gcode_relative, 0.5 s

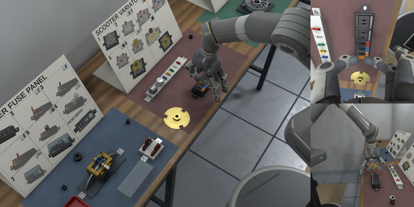R 537 229 67, 6 3 -100, -92 -39 -7, 11, tips 0 -20 159, 30 95 176, 0 14 160, -30 95 176. Camera -200 908 1253, 50 -31 -81, -52 -85 0

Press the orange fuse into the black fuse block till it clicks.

G91 G1 X-1.9 Y-0.5 Z-1.1 A0.0 B0.0 C0.0 S0.0
